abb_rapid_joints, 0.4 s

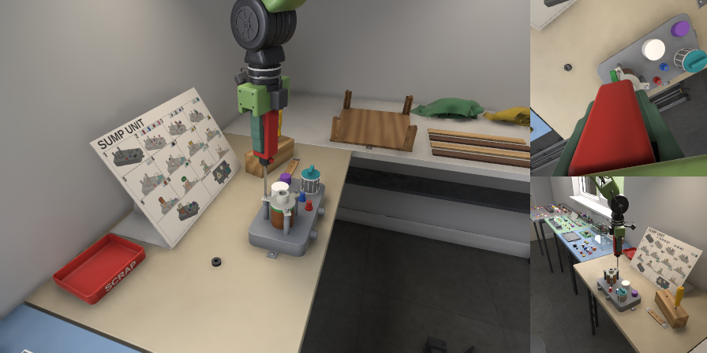R joints -2 35 111 0 34 -3, 788 29 244, 0 0 -100, 8 -100 0, 41. Torso joints 761. Camera 387 480 546, 56 -63 -53, -75 -66 -2
MoveAbsJ [-2.2,34.9,111.2,0.3,33.8,-2.5], vmax, fine, tool0;
g_MoveTo 41.3;
Set_torso [761.2];

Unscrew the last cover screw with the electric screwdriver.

MoveAbsJ [-2.3,35.3,111.3,0.2,33.3,-2.4], vmax, fine, tool0;
g_MoveTo 31.8;
